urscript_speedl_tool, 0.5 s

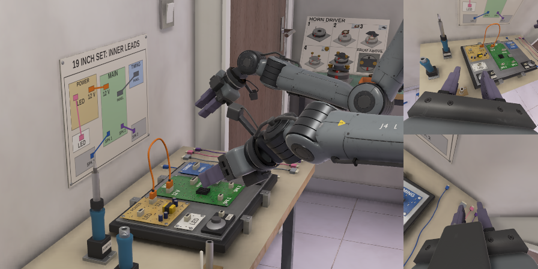R 2 478 1759, -68 70 21, -26 -50 83, 30. L 29 435 1105, -57 56 60, 72 0 69, 48. Base. Camera 645, 0 30 95, 100 0 0

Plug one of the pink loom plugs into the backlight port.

speedl(in_tool([-0.089, 0.053, 0.130, -0.04, -0.04, 1.21]), a=5) # right
rq_move(174) # right
speedl(in_tool([-0.061, 0.113, 0.155, 0.53, 0.06, -0.35]), a=5) # left
rq_move(124) # left
set_base([0.000, 0.000, 0.000])
